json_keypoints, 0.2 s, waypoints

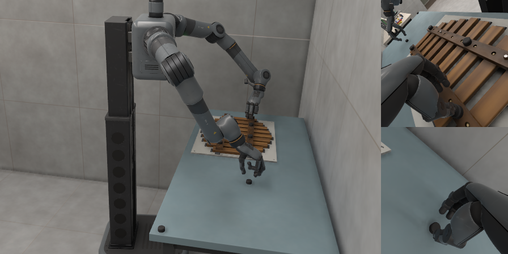R 454 -355 50, 0 0 -100, 99 -16 0, 31, tips 17 23 124, 26 70 124, 6 70 124, -13 40 67. L 538 250 66, 1 2 -100, 41 91 2, 31, tips 17 -23 124, 26 -70 124, 6 -70 124, -13 -40 67. Base. Camera 188 -1777 814, 1 93 -38, 100 0 4
{"right": {"points": [454.7, -355.6, 170.3, 429.4, -351.3, 50.4, 479.3, -359.5, 50.3], "thumb": [16.9, 23.1, 123.9], "index": [25.7, 70.3, 124.5], "middle": [5.6, 70.0, 124.3], "ring": [-13.1, 40.4, 66.7]}, "left": {"points": [537.5, 247.4, 186.2, 548.8, 273.5, 66.8, 528.1, 226.9, 65.6], "thumb": [17.1, -22.8, 123.5], "index": [25.7, -70.5, 124.4], "middle": [5.6, -70.1, 124.4], "ring": [-13.1, -40.2, 66.8]}, "base": [0.0, 0.0, 0.000]}

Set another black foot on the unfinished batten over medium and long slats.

{"right": {"points": [455.9, -357.7, 159.8, 430.8, -353.3, 39.8, 481.5, -361.8, 39.8], "thumb": [17.2, 22.6, 123.9], "index": [25.1, 69.7, 124.4], "middle": [5.6, 70.1, 124.3], "ring": [-13.3, 40.3, 65.9]}, "left": {"points": [538.2, 251.3, 173.6, 548.4, 275.6, 53.5, 526.6, 226.3, 53.8], "thumb": [14.3, -21.1, 123.7], "index": [25.3, -70.6, 124.3], "middle": [5.6, -69.8, 124.3], "ring": [-13.2, -40.3, 66.3]}, "base": [-0.1, 0.0, 0.000]}
